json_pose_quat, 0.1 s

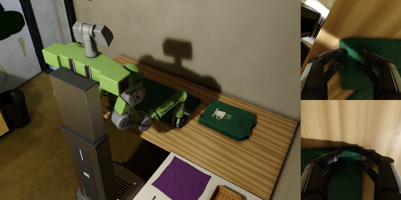R 427 -318 16, 0 0 -100, -100 0 0, 32, tips 18 -24 146, 18 24 146, -18 24 146, -18 -23 146. L 297 161 16, 0 0 -100, 82 57 0, 32, tips 18 24 147, 18 -24 146, -18 -24 146, -18 24 147. Base. Camera -759 -900 1305, 63 44 -64, 57 -82 0
{"right": {"position": [0.427, -0.318, 0.016], "rotation": [0.001, 0.706, -0.708, 0.002], "gripper": 0.032, "thumb": [0.018, -0.024, 0.146], "index": [0.018, 0.024, 0.146], "middle": [-0.018, 0.024, 0.146], "ring": [-0.018, -0.023, 0.146]}, "left": {"position": [0.297, 0.161, 0.016], "rotation": [0.002, 0.465, 0.886, 0.001], "gripper": 0.032, "thumb": [0.018, 0.024, 0.147], "index": [0.018, -0.024, 0.146], "middle": [-0.018, -0.024, 0.146], "ring": [-0.018, 0.024, 0.147]}, "base": [0.000, 0.000, 0.000]}

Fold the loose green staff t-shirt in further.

{"right": {"position": [0.427, -0.319, 0.012], "rotation": [0.003, 0.706, -0.708, 0.000], "gripper": 0.021, "thumb": [0.018, -0.018, 0.145], "index": [0.018, 0.015, 0.144], "middle": [-0.018, 0.015, 0.144], "ring": [-0.018, -0.014, 0.144]}, "left": {"position": [0.297, 0.162, 0.011], "rotation": [0.000, 0.465, 0.885, 0.002], "gripper": 0.022, "thumb": [0.018, 0.018, 0.145], "index": [0.018, -0.016, 0.144], "middle": [-0.018, -0.016, 0.144], "ring": [-0.018, 0.016, 0.145]}}
